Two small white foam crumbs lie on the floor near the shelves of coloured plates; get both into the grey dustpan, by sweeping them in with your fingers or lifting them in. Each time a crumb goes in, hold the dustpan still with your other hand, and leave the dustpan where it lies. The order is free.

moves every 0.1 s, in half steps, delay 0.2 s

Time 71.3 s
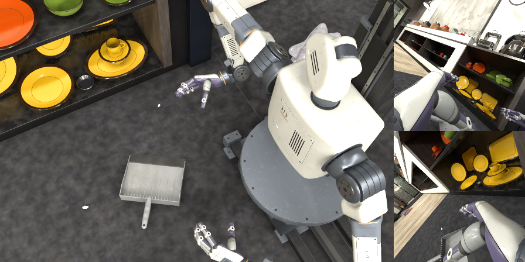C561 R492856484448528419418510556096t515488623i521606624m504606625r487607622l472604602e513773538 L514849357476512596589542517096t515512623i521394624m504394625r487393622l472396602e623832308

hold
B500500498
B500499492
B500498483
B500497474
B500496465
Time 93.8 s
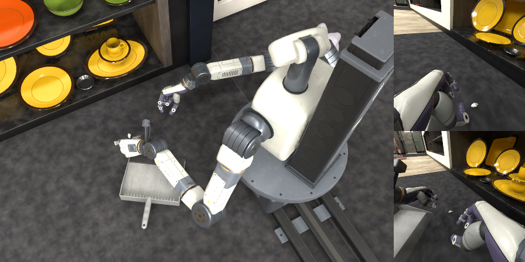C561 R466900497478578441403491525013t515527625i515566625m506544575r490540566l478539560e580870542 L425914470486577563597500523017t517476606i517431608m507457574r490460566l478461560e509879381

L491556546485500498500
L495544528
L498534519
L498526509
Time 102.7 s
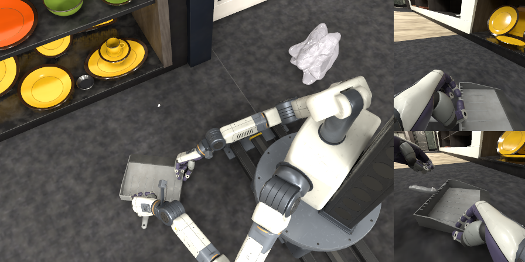C561 R483926431483578439402491516000t515537625i516558626m506544575r490540566l478539560e592876484 L446902404489576565599500516003t517470606i519448608m506456571r490459563l478461557e531867315

Rt500504499i500497499 L499502504t500496500m500500503
Rt501509498i501494498m500500498r500500499l501500499 L496508526t500496500i500501500
Rt501513496i502491496m500500497r500500497l501500497 L492516551498500499500t500495500
Rm500500497 L491518564496500499500t500495500
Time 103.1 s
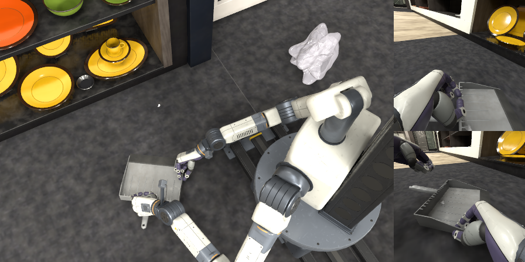C561 R483926431483578439402491516000t515538625i516554626m506544575r490540566l478539560e592876484 L445902404489576565599500516000t517465606i519448608m506457574r490460566l479461560e531867315

Rt501511496i502490496m500500497r500500497 L494512543t500495500
Rm500500497r500500497l501500497 Lt500495500
Rt501510497i501489496m500500497 Lt500500499i500501499
R500500500i501490496m500500497l500500498 L500500500t501500499i501502499m500500499r500500499l500500499
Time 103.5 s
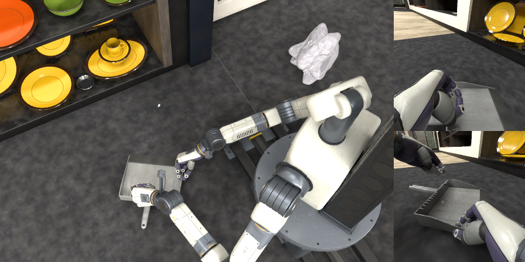C561 R483927431483578439402491516000t515541624i517554625m506544571r490540563l479539557e592876484 L444905414490577563599500516000t517461607i519448608m506457574r490460566l479461560e528872324

Rt500505499i500495499m500500499l500500501 Lt501500499m500500498r500500498l500500498
Rt500500499i501500500m500500502r500500501 Li500502499
Rt500498500i500502500m500500502
Rt500496500i500504500r500500501 Lm500500499r500499499
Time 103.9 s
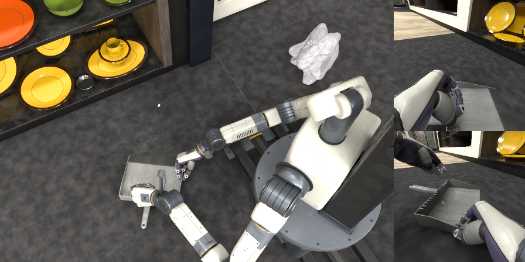C561 R483927431483578439402491516000t515540625i516554626m506544568r490540561l479539555e592876484 L444905414490577563599500516000t518461606i520449608m506457573r490460565l479461558e528872325

Rt500488500i499512499m500500502r500500502l500500501
Ri499512500m500500502l500500502
Ri499508500m500500502r500500502
Rm500500502r500500502l500500502
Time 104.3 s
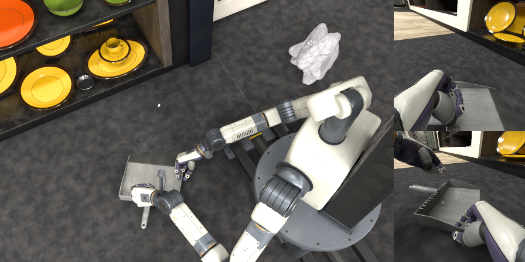C561 R483927431483578439402491516005t515533625i516561625m506544571r490540563l479539557e592876484 L444905414490577563599500516000t518461606i519449608m506457572r490459563l479461558e528872325

Rm500500502
Rm500500502
Rr500501501
hold
R501492504
R502478508
R501460514
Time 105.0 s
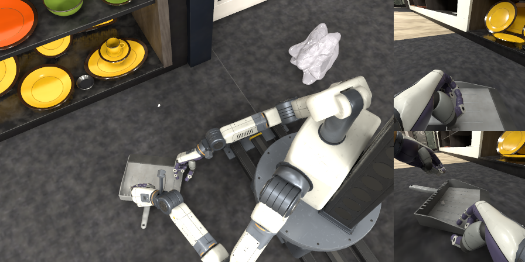C561 R483927431483578439402491516013t515527624i515567626m506544574r490540566l478539559e592876484 L444905414490577563599500516000t518461606i519449608m506457572r490459563l479461558e528872325

R500444518
R501436522
R503434522
R503442520
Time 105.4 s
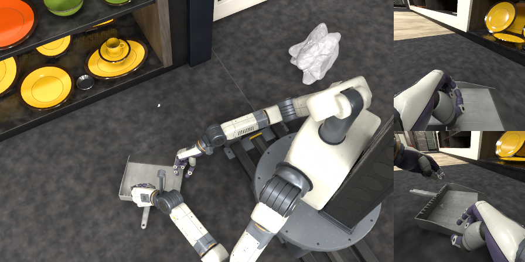C561 R483920434483578439402491517013t515527624i515567626m506544574r490540566l478539559e593876487 L444905414490577563599500516000t518461606i519449608m506457572r490459563l479461558e528872324

R501452514
R500470510
hold
hold
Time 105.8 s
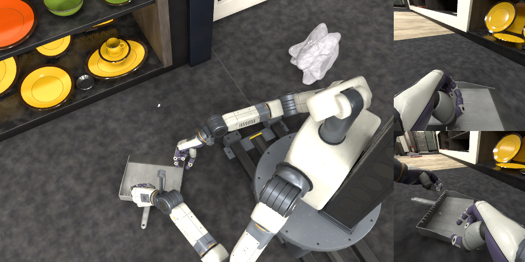C561 R484908438483578440402491517013t515527624i515567626m506544574r490540566l478539559e594874491 L444905414490577563599500516000t518461606i519449608m506457572r490459563l479461558e528872324

R500500500
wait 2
Rt500495501i499506501
Rt500483502i499520502
Rt500470501i499532500
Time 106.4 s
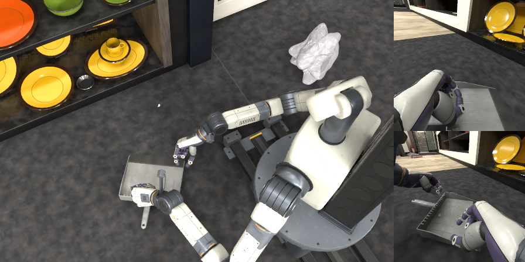C561 R484906438483578439402491516013t515527624i515567626m506544574r490540566l478539559e594873492 L444905414490577563599500516000t518461606i519449608m506457572r490459563l479461558e528872325

Rt500467498i500530497
Rt500476496i501520496
hold
hold
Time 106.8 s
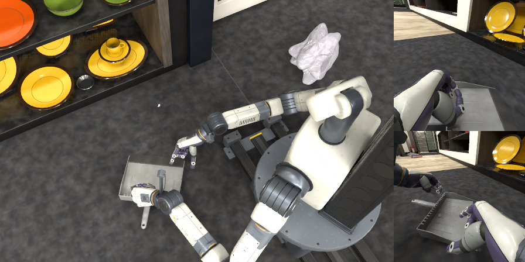C561 R484906438483578439402491516056t515500626i514597626m506544574r490540566l478539559e594873492 L444905414490577563599500516000t518461606i519449608m506457572r490459563l479461558e528872325

hold
Li500501500
Lt500503505i499495508m500501505r500501501
Lt499517515i496477517m499495526r500504512l501502505
Lt498536518i497460517m498472546r498490542l501500528
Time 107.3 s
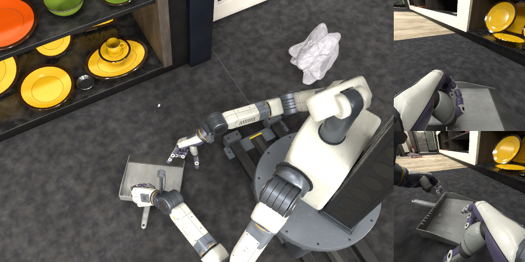C561 R484906438483578439402491516072t515488623i515606624m506544574r490540566l478539559e594873492 L444905414490577563599500516000t518461606i519449608m506457572r490459563l479461558e528872325

Lt496544511i500456508m496446546r495453557l497476548
Lt499532504i504471501m499443528r496432543l491441541
Lt500517498i505487498r499443517l492439519
Lt501508498i504493498m501483500l495459498
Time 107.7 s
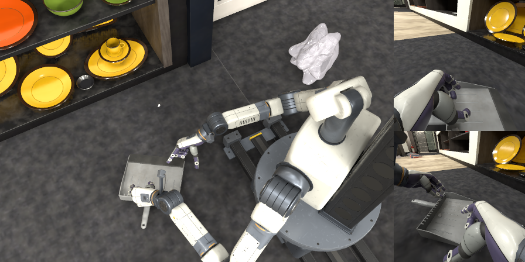C561 R484906438483578439402491516072t515488623i515606624m506544574r490540566l478539559e594873492 L444905414490577563599500516056t516493625i516411627m504433617r489452605l480461586e528872325

Lr501491498l500484494
R498500499t500511502i500495502 L501500498t500492501i501505501m500505500r500504499l501509503
R490502494500502500500t501517500i500489501 L506498484499502502500t500483501i500516501m500512500r500511500l501510504
R481502490500504498500t500517497i500489501 L510496467498504507500r500512500l501508504
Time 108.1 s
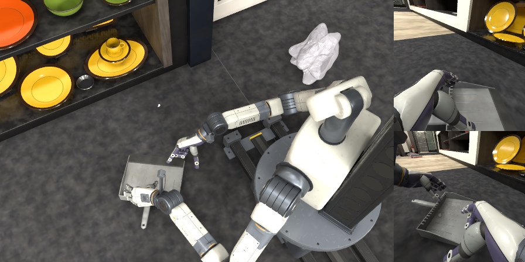C561 R484906438483578439402491516072t515488623i515606624m506544574r490540566l478539559e594873492 L444905414490577563599500516096t515511623i521395624m504395625r487395622l471400605e528872325

R471504484497506497500t500512491i500488496 L516492447495508514500t499488500i500511500m500511500r500512500l500509501
R463506482497508497500t501512484i500488489 L519490434495512520500t499487500i500511500m500512500r500512500l500507501
R453506476495512497500t501510486i501486483 L523490426492516525500t500493500i500512500m500512500r500512500l500507500
R448506474495516495500t501512490i501489486 L523490426492516527500t500494500i500504500m500512500r500511500l500504500
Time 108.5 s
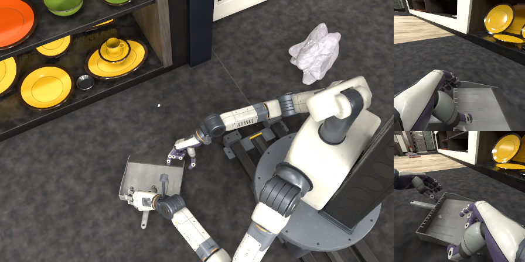C561 R481907437483577439402492519046t515507620i515592625m506544574r490540566l478539559e591873489 L446905408488577562599504514070t515494624i521411625m504407626r487407622l472410609e531870319

R448508472493516496500t500509497i501490493e454488462 L523490424490516527500t500497500i500504500m500505500r500505500l500504500
R450508473495514495500t500505499i500497498e452478473 L523490424492516527500t500501500i500501500m500500499r500503500
R456506480497512497500t500502500i500495500e455474484 L522492429491516523500t500499500i500503500m500499500
R464504480497510497500e459476485 L521492435495512520500t500498500m500502500
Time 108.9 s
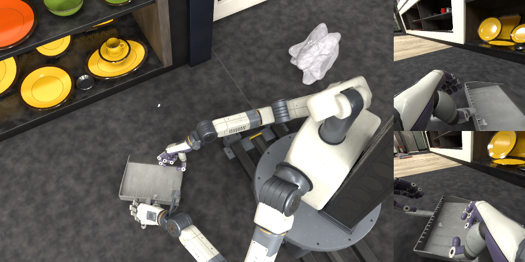C561 R471908431479575438404497527025t517520606i516576608m506544574r490540566l478539559e583873481 L450902393481578559597522503050t515486624i521420626m504421626r487421622l472419609e540862305

R472504486497508497500t500501500e469478491 L515494445496508516500t500498500m500502500r500501500
R477502489t500499500i500498499e475482490 L512496458498506511500i500501500m500502500
R486502493t500504499i501494498m500500498r500500498l501500499e484490494 L506498476i500500499m500501500
Rt500501499i500497499m499500500r499500500l501500500e493496498 Li500500499
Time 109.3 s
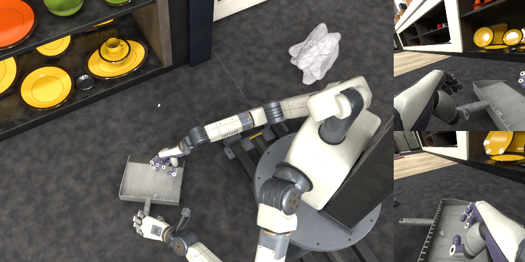C561 R463909428477574437406500534020t516522606i517571608m506544574r490540566l478539559e575868478 L454901380475578557593536493047t515484624i521423626m504421625r487422622l472420609e548854297

Rt501505499i501495499m500500498r500500498l500500499 Li500499500
Rt500499500i499503501m500500501r500500501l500500501
Rt500498501 L500500500
R500500502500502500500 L499500502
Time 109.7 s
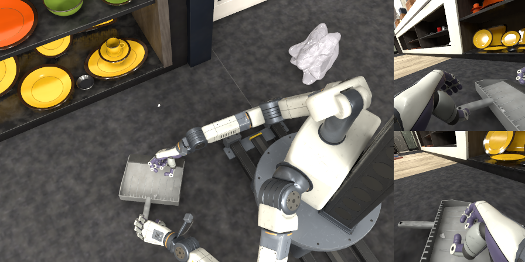C561 R462909427477574437406500535016t517525606i517567607m506544573r490540565l479539559e573866478 L455900377474577558592538491047t515484624i521423625m504422625r487422622l472420609e550852295

R499500506 L499500506498502500500 B500500502
R501500512500502500500 L498500511 B500500505
R502500518500504500500 L498500517500504500500 B500500509
R505500521 L496500524500504500500 B500500511
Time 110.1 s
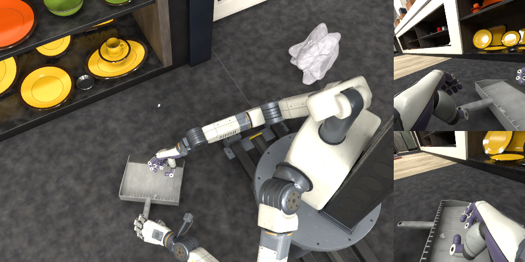C561 R462910427477574437406500535019t517523606i517570607m506544574r490540566l479539559e573866477 L454900377474578557592538491047t515484624i521422625m504422625r487422622l472420609e550852295

R507500527500506500500 L495500530500506500500 B500500513
R508498533500506500500 L494500534500506500500 B500500515
R509500537500508500500 L495500538500508500500 B500500518
R510502541500508500500 L494500543500508500500 B500500520
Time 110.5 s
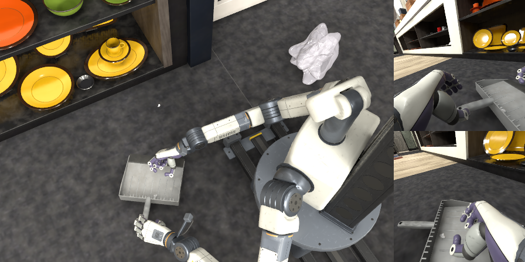C561 R461909427477574437406500535019t517523606i517570607m506544574r490540566l479539559e573867479 L454900377474578557592538491047t515484624i521422625m504422625r487422622l472420609e550853295

R510502543500508500500 L493500545500508500500 B500500521
R509500547500510500500 L493500547500508500500 B500500522
R509498547500510500500 L494500551500510500500 B500500523
R510500549500510500500 L492500553500510500500 B500500524
